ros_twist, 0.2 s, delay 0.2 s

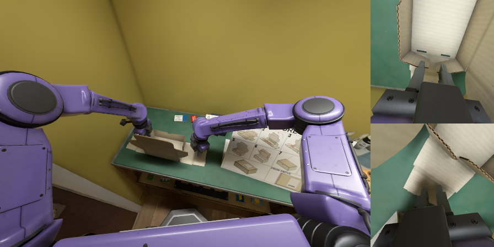R 434 -104 901, -2 2 -100, 90 44 -1, 21. L 530 176 927, 1 1 -100, -94 33 -1, 33. Base. Head -5 50. Camera 123 -7 1517, 64 -6 -76, -9 -100 0

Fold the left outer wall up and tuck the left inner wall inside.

right_twist: {linear: {x: -0.016, y: -0.048, z: -0.003}, angular: {x: 0.05, y: -0.06, z: 0.70}}
right_gripper: {position: 0.014}
left_twist: {linear: {x: 0.000, y: 0.000, z: 0.000}, angular: {x: 0.00, y: 0.00, z: 0.00}}
left_gripper: {position: 0.034}
cmd_vel: {linear: {x: 0.000, y: 0.000}, angular: {z: 0.00}}
head: {pan: 0.00, tilt: 0.00}
